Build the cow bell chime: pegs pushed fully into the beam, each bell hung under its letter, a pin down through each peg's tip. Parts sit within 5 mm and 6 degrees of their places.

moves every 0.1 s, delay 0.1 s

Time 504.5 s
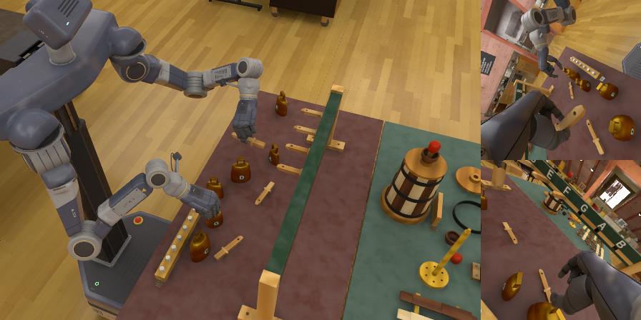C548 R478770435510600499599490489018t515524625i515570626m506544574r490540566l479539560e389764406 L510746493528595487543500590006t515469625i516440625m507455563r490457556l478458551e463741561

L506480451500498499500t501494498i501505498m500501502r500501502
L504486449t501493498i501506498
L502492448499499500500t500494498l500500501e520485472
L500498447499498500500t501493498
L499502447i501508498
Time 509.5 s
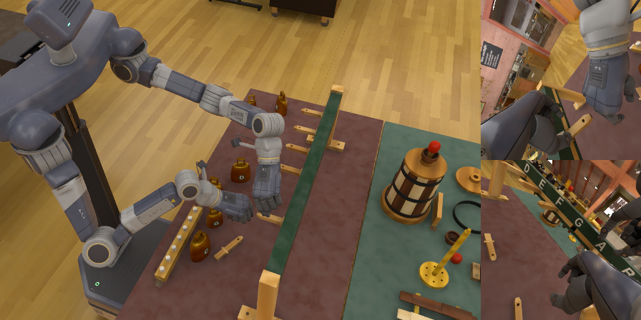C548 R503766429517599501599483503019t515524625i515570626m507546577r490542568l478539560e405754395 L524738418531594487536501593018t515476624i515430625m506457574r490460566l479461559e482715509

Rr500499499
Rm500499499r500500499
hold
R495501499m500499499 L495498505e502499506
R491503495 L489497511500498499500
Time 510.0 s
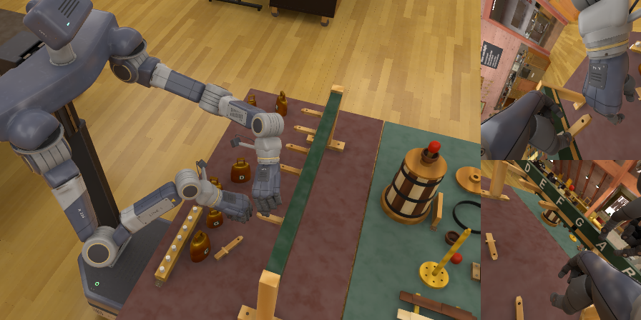C548 R502766428516599501599484503018t515524625i515570626m507544575r490540566l478539560e405753395 L523738418531594487536501593018t515476624i515430625m507457574r490460566l479461560e482715510

R485508486 L484500520500493500500
R479514477 L482506530500487501500
R475518470 L483510537500483501500
R473520466 L484513539500482500500
R472521464 L487515539501481500500
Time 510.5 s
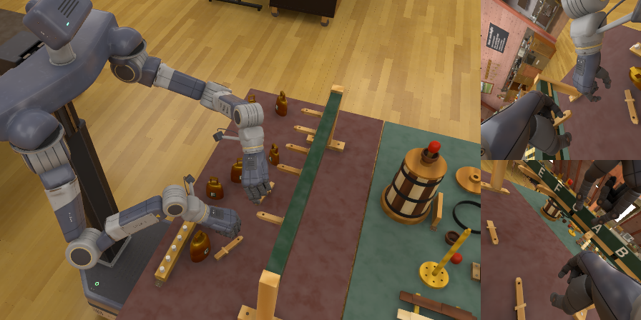C548 R493773417516599501599484503018t515524625i515570626m507544575r490540566l478539560e393759397 L516741433533594494516501599018t515476624i515430625m506457574r490460566l479461560e481724523

R472522465e466511514 L490517539501481501500
R472522466 L493519538500481501500
R473521469 L495522537500481501500
R477518476 L498524536501481501500
R483513485 L502526535501481500500e479520520
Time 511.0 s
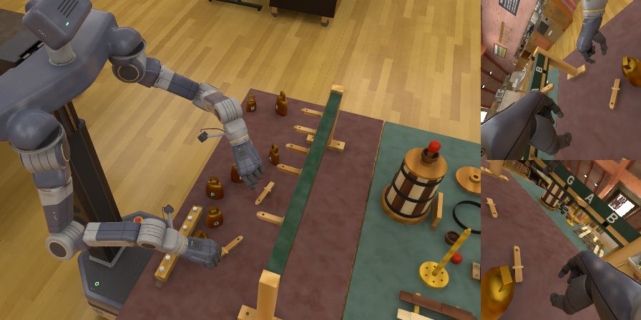C548 R478785399516599501599484503018t515524625i515570626m507544575r490540566l478539560e374766407 L512752454532595506480501598018t515476624i515430625m507457574r490460566l479461560e472739539

R489508493 L505528533500481500500
L507529531500481501500
R498501500 L509531528500481501500
L512532526500481500500
L513533524501481500500
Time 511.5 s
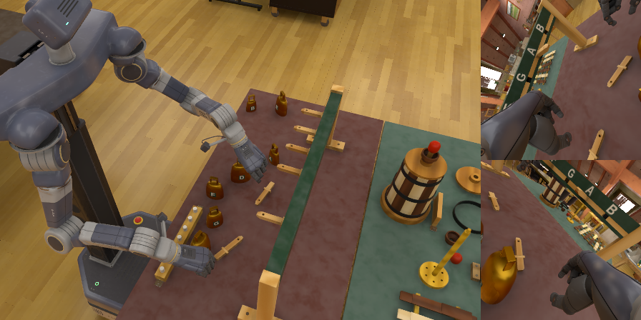C548 R474788396516599501599484503018t515524625i515570626m507544575r490540566l478539560e371767413 L517770473526595517443501582018t515476624i515430625m507457574r490460566l479461560e456753548

R499499500 L515534522501481500500
L516535520500481500500e487509498
L516535518500482500500
L513531514500485500500
L508525509500490500500
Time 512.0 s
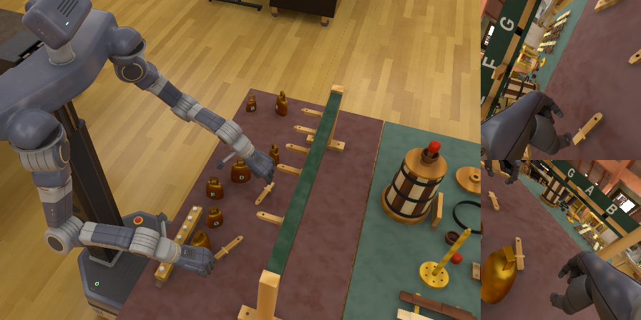C548 R474788396516599501599484503018t515524625i515570626m507544575r490540566l478539560e371767413 L524787483519595525421499561018t515476624i515430625m507457574r490460566l479461560e450757547

L503516505500495500500
L501506502
hold
hold
L499505500
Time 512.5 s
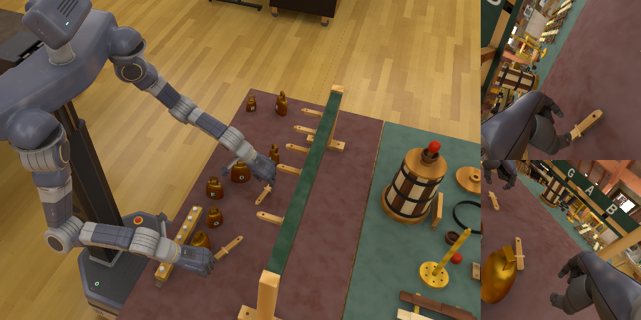C548 R474788396516599501599484503018t515524625i515570626m507544575r490540566l478539560e371767413 L526793484517595526417499555018t515476624i515430625m507457574r490460566l479461560e448759546

L499513500
L499522500
L499528501
L499528501
L498523501t500496500i500504500
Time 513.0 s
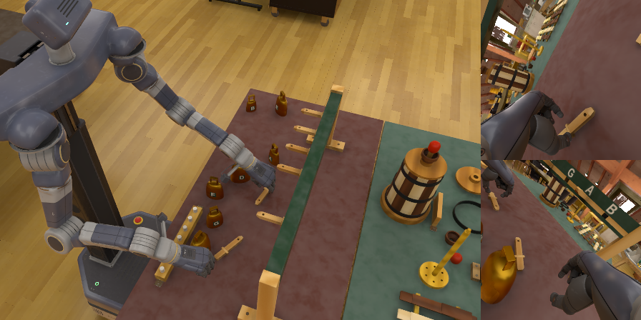C548 R474788396516599501599484503018t515524625i515570626m507544575r490540566l478539560e371767413 L526803484517595526417499555018t515476624i515430625m507457574r490460566l479461560e445760545

L499515500e499501500
L499509500t500496500i500504500e501500501
L500504501t500496500i500504500e501500500
L499502500i500504500
L499500500t500496500i500505500
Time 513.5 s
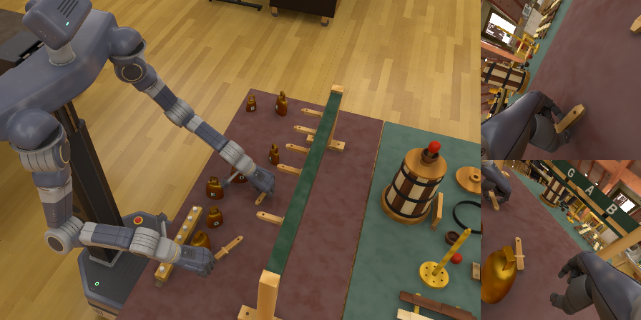C548 R474788396516599501599484503018t515524625i515570626m507544575r490540566l478539560e371768413 L526810485517595526417499555010t515471624i516435625m507457574r490460566l479461560e444762544

Lt500497500i500505500
Lt500496500i500505500
Lt500498499i500503499
L499498500t500493498i501507498m500500498r500499498l500499499
L499493500t501488496i502511496m500500497r500500497l500500497
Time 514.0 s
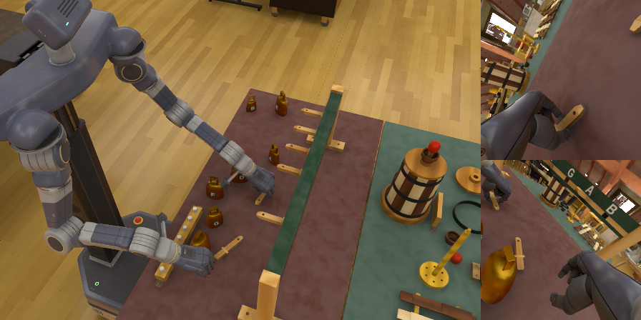C548 R474788396516599501599484503018t515524625i515570626m507544575r490540566l478539560e371768413 L526810484517595526417499555006t515469624i515439625m507457574r490460566l479461559e443762544

L499486500t501489497m500500497
L495480495500503500500m500500497r500500497l501500497
L490477488500508500500t501491497i501509497m500500497r500500497
L485477481500513500500t501491498m500500497l501499498
L482477475500517500500m500500497r500500497l500500498e508495504
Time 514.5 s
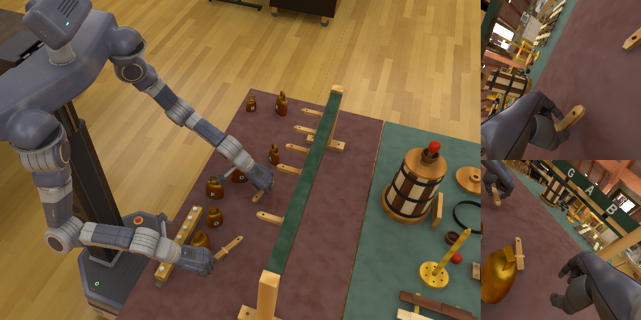C548 R474788396516599501599484503018t515524625i515570626m507544575r490540566l478539560e371768413 L522800479520595524423500564005t515468624i516440625m507457569r491460561l479461555e445761545

L480478472500518500500m500500497l500500498e512493503
L480480471500518500500i501508498m500500497r499500497l500500498e513493501
L480481470500518500500e514492498
L480481469500519500500m500500497r500499498l500499498e517491496
L481481469499519500500e519489495
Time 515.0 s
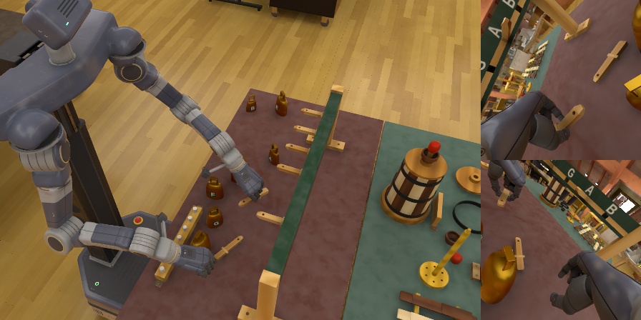C548 R474788396516599501599484503018t515524625i515570626m507544575r490540566l478539560e371767413 L513790464527595517447500585005t515468624i515439626m507456565r490460558l479460553e450758545

L482481469499518500500
L483481468500518500500m500498499r499499499l500499499
L483481468500518501500
L484481468500518501500
L485480469499518500500r500498499l500499500
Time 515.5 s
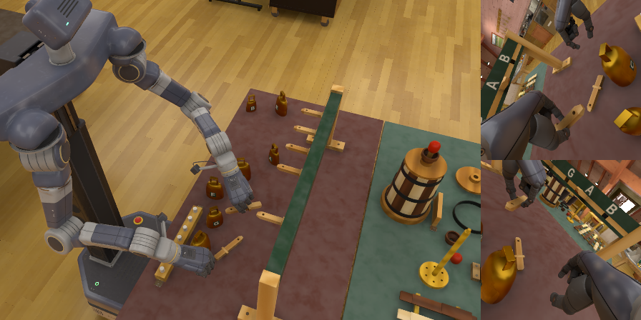C548 R474788396516599501599484503018t515524625i515570626m507544575r490540566l478539560e371768413 L503779444530595506482499598006t515468624i515439626m507455563r490459556l478459551e463749539

L487479468499518500500
L489479468500518500500
L490480468500518500500e520477477
L492479467499518500500e518476475
L494476465499518500500
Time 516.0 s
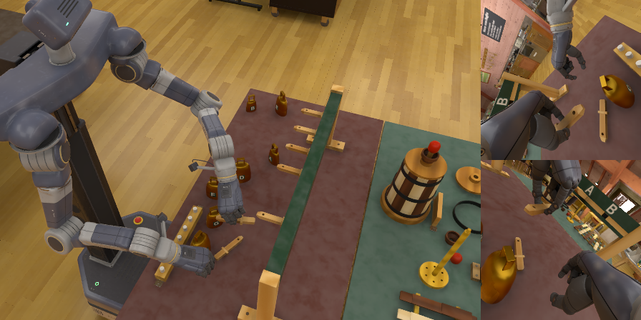C548 R474788396516599501599484503018t515524625i515570626m507544575r490540566l478539560e371768413 L498768426531595495516500599006t515468624i515439626m507455563r490457556l478458551e474738527

R499498501 L496474463499516500500
R501495504 L501473461500512500500
R503489509 L506472460500508500500
R505480517 L514473463
R507473523 L521476469t500492498
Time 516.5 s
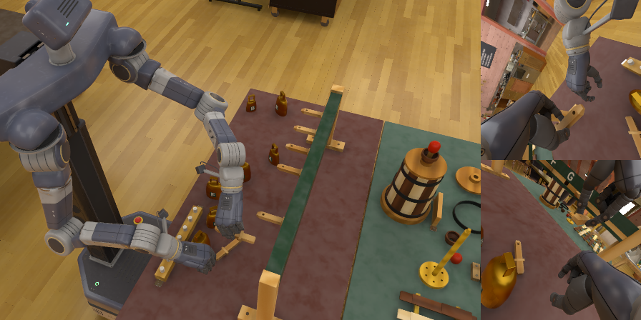C548 R476785398516599501599484503018t515524625i515570626m507544575r490540566l478539560e372767411 L499755406529595490536500593006t515468624i515439626m507455563r490457556l478458551e478726510

R507470526 L520483480
R505471527 L516490490
R501478522 L509496497
R499486515
R499493507 L500499502
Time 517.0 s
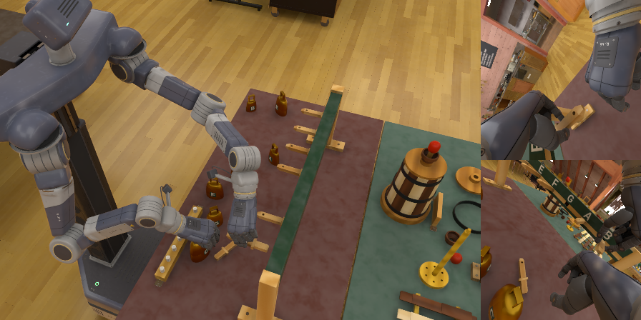C548 R478771411516599501599484503018t515524625i515570626m507544575r490540566l478539560e378765404 L507749398529595489536500593006t515468624i515439626m507455563r490457556l478458551e476715496

hold
R499499501
hold
hold
hold
L499499502
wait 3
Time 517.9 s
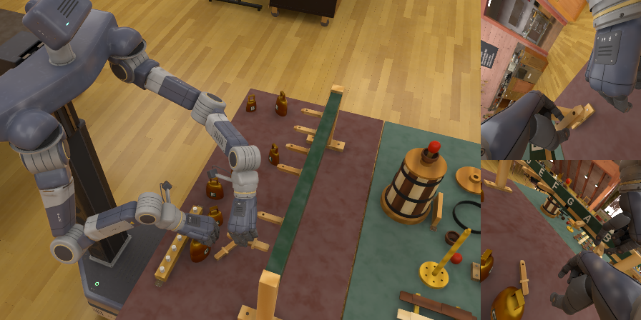C548 R478770411516599501599484503018t515524625i515570626m507544575r490540566l478539560e379765404 L507749398529595489535500594006t515468624i515439626m507455563r490457556l478458551e477715497

R508495498e509492484 L503501500498500499500
R515491495 L506502499497500498500
R516491494 L506502499
R514494496 L504501499
R512495496 L503499500
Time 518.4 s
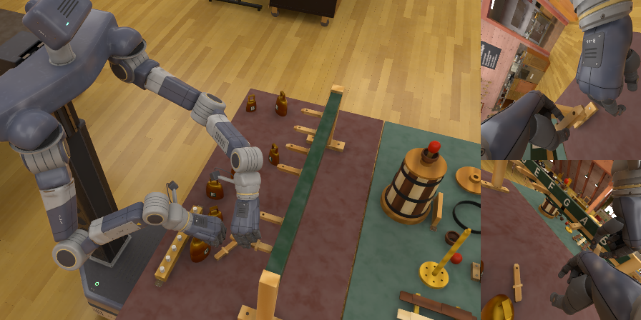C548 R484768409515599501599485503018t515524625i515570626m507544575r490540566l478539560e384761397 L510750397530594487535502594006t515468624i515439626m507455563r490457556l478458551e476716497

R511496497 L503498500
R511497497 L504498500
R510498497 L504499499
R506498498 Lt502492497
hold
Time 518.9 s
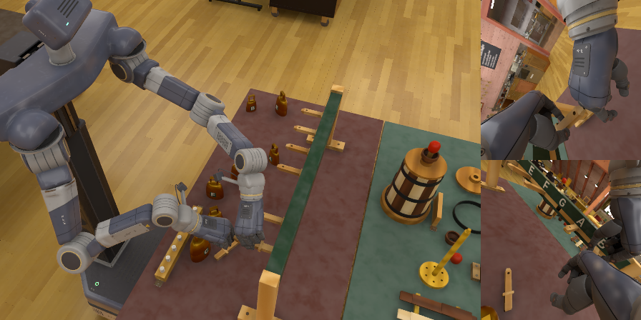C548 R490766407515599501599485503018t515524625i515570626m507544575r490540566l478539560e389757392 L512750396530594487536502593006t515468624i515440626m507455563r490457556l478458551e476715495

hold
hold
R503500499
R508501497 L501499501
R510501495 L502499501
R513501492m499500500 L503499500t500494499i501506498
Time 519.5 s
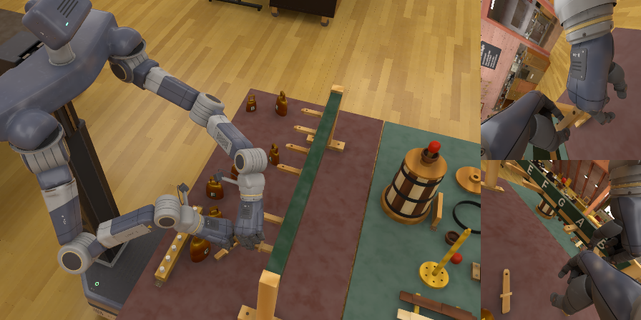C548 R492766406516599501599484504018t515524625i515570626m507543574r490540566l478539560e391756392 L512750396530594487536502593006t516468624i515439626m507455563r490457556l478458551e476714494

R517501491m499501501r500500501 L503500500t500498500i500503499
R519501490 L504500499t501501500i500500499
R519500490 L504499499t501503500i500499500
R519499490 L502496500t501504500i500498500
R517500490r499501501 L501490501t501505500i500497500
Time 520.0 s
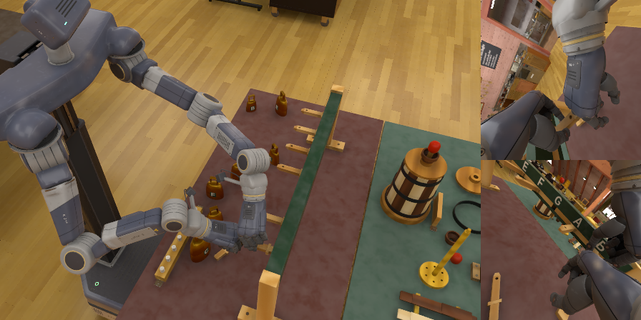C548 R498767404518598500598482504017t515524625i515570626m506542572r490540566l478539560e394754390 L514749395530594487535502593008t515469624i515437626m507455563r490457556l478458551e475713492

R515502490 L501483501t500505500i500492499m500502503r500502504l501502503
R514502489m500504504 L502480500i500494499m500501504r500501504l500501503
R512502490m501505505r500502502 L504481499t499503500i500496500m499501508r500502507l501502505
R504500496m501505506r500502503e507491492 L505487499m499501507l500501503e503490502
R495499502 L504492499m500500506r500500504
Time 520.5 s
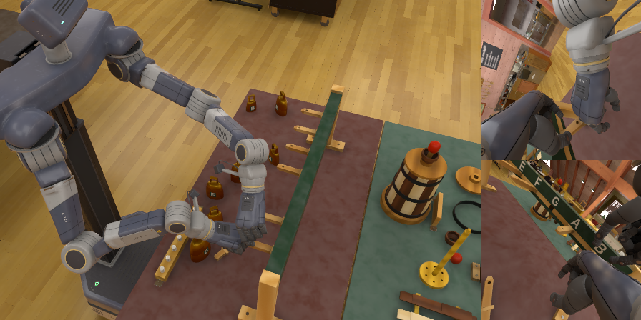C548 R501767403521598499598479504017t515524625i515570626m506542572r490540565l478539560e395754390 L513739396531594486536502593018t515475624i515430625m506456569r490459562l478460555e476707491

R485498507m500504505 Li500501500m500500503r500500502l500500502
R478497509 Lm500500502r500500502
R481496508m500500499r500500499 L495496502
Rr500499499 Lm500500501r500500502l500500502
Rm500499499
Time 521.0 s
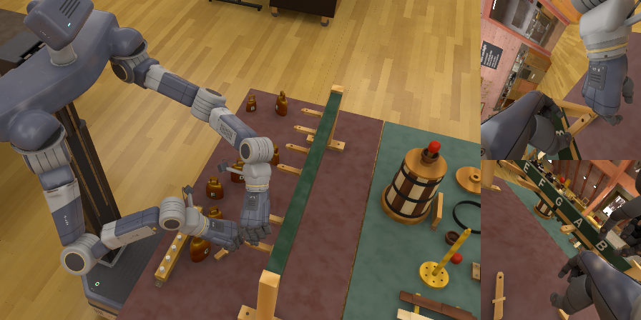C548 R495766405517599500599483503019t515524625i515570626m506546577r490541568l478539560e392756391 L515738395530594487535502593018t515476624i515430625m506457573r490459565l478460558e477706492

Rm500499499r500499499
Rm500499499 Ll501501501
Rm500499499
R498500503499501501500m500499499 L499498506499499500500
R496503506498504501500m500499499 L500497514499498500500
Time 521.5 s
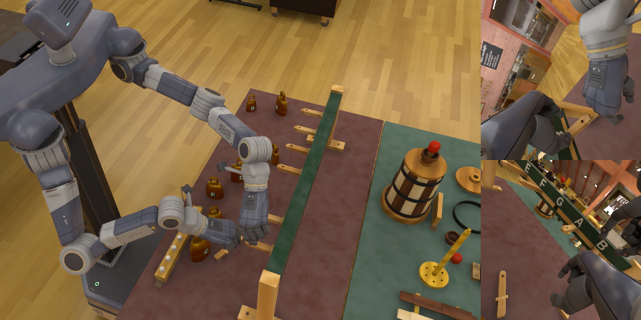C548 R494766405516599501599484503019t515524625i515570626m506545575r490540566l478539560e392755391 L514738395530594487535502593018t515476624i515430625m506457574r490459566l479461560e476706492

R497508511497508501500 L503497526500496501500
R499513515496513502500 L508497539500493502500
R501515517494516504500 L512498547500491503500
R502516518494518504500 L513498551500490504500e510512543
R502517517494518504500 L511498552499489504500e508511545
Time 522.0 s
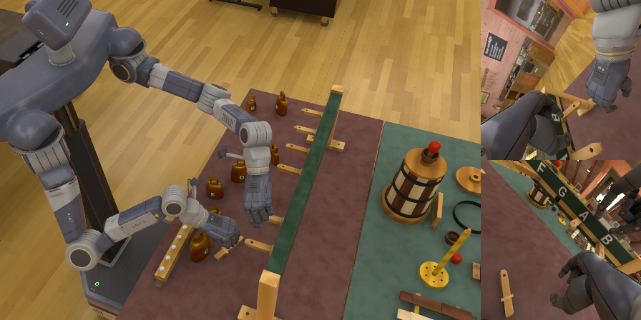C548 R493772410511599492598488486018t515524625i515570626m506544574r490540566l478539560e395758396 L518737410529595489526503597018t515476624i515430625m506457574r490459567l479461560e482713507

R501517517494518505500 L509499553499489504500
R501517517495518505500 L508499553500490503500
R501518516495518505500 L509499553500490503500
R501518515496518506500 L508499553499490503500
R502518515496517506500e530489514 L508499553499490503500e493510537
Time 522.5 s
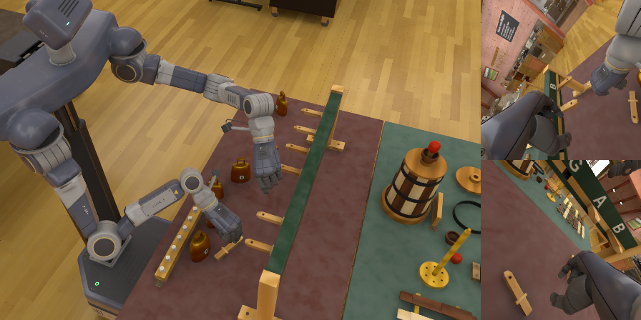C548 R494783420495598480587495452018t515524625i515570626m506544574r490540566l478539560e410756405 L524736442525597493504506600018t515476624i515430625m506457574r490459567l479461560e482722535

R502517515496517506500 L508499552499490504500e492507536
R501517514497517506500 L508499552499490504500
R500514512498514505500 L508498551499490503500
R499510508499509504500 L508498548499490502500
R499506504500505502500 L506498540499493502500
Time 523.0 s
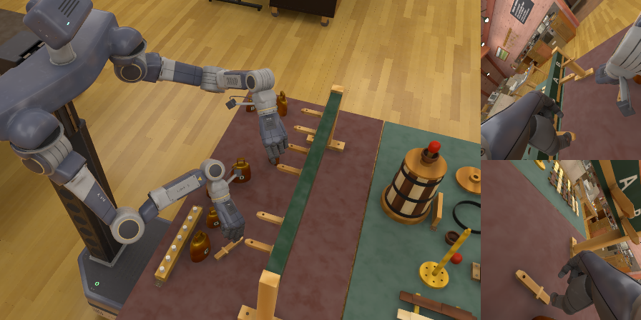C548 R494791427479595478570499429018t515524625i515570626m506544574r490540566l478539560e422751414 L529736471520598495484509598018t515476624i515430625m506457574r490459567l479461560e476727553

L504499528500496502500
L502499516501498501500
R499500499500500500500
hold
L499499499500500500500
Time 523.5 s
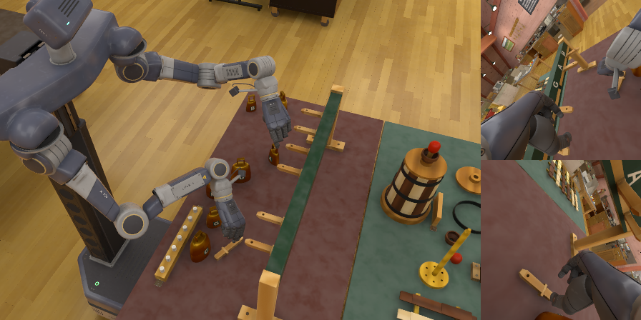C548 R494793428477595479568500426018t515524625i515570626m506544574r490540566l478539560e422750415 L531736482518598495478509597018t515476624i515430625m506457574r490459567l479461560e474728557

hold
hold
hold
R498499498 L498499498
L498499497
R499499499 L498499498
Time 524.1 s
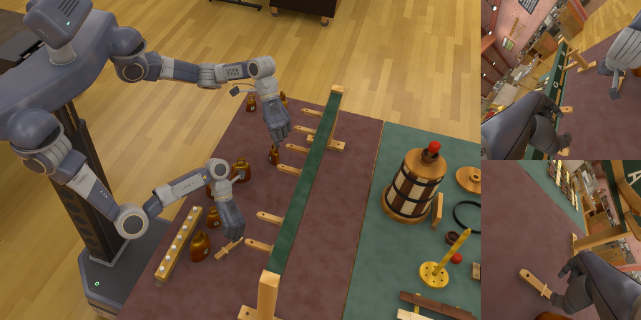C548 R494793428477595479568500426018t515524625i515570626m506544574r490540566l478539560e422751414 L531735481518598495478509597018t515476624i515430625m506457574r490459567l479461560e474728557

hold
hold
R499506500
R499514500
R498523500
R499528500
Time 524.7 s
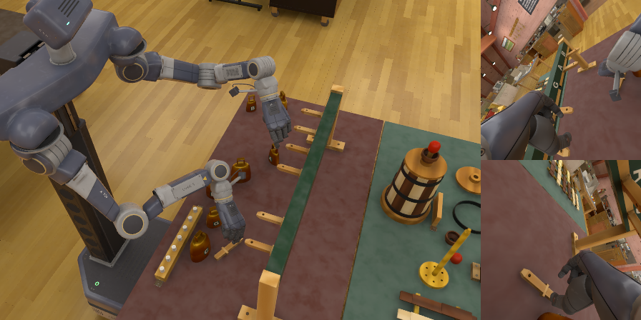C548 R494797428477595479568500427018t515524625i515570626m506544574r490540566l478539560e421752415 L531735481518598495478509597018t515476624i515430625m506457574r490459567l479461560e474728557

R499528500500500499500
R499522499t501505500i500495500
R499515499
R499509500t500505500i500494500
R498505500t500505500i500494500
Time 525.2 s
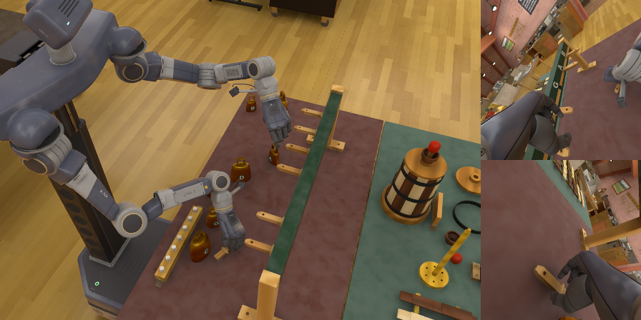C548 R494809428477595479568500426013t515527625i515566626m506544574r490540566l478539560e420753417 L531735481518598495478509597018t515476624i515430625m506457574r490459567l479461560e474728557

R499502500i500494500
Rt500504500i501494500
Rt500500499
Rt500505499i501493498m500500499l500500499
Rt501511497i502488496m500500497r500500497l501500497
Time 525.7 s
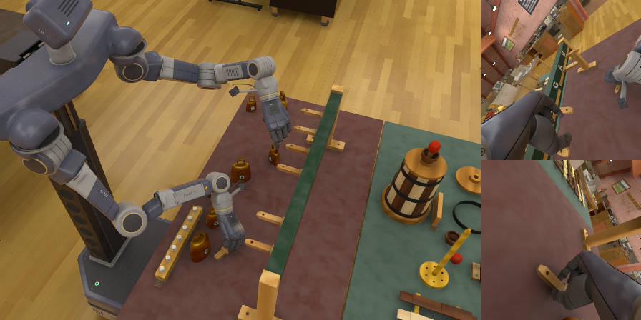C548 R495810428477595479568500426007t515531624i516561626m506544574r490540566l478539560e420753418 L531735481518598495478509597018t515476624i515430625m506457574r490459567l479461560e474728557

R498499500t501515496i502486495
R498493500t501512496i502490496m500500497r500500497
R499486500500499500500t501510497i502491497m500500497r500500497l501500497
R501478501500492500500t501506499i501494499m500500497r500500497
R502473503500483500500t500505499i500495499m500500497r500500497e496499484
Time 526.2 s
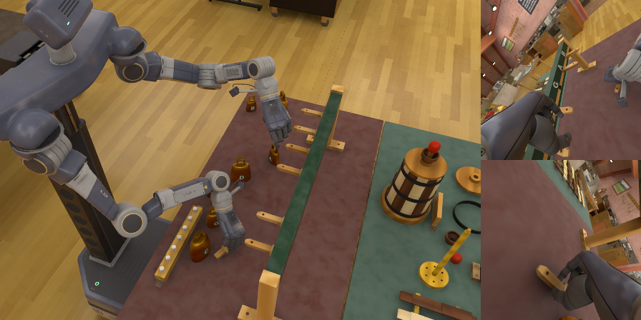C548 R494807428477595479568500427005t515532624i516560626m506544570r490540563l479539557e420753417 L531736481518598495478509597018t515476624i515430625m506457574r490459567l479461560e474728557

R505470506500476500500m500500497r500501498l500501499
R508469508500472500500m500500499
R510470509500470500500t501506499r500502500
R511471510501470500500
R512471510501470500500
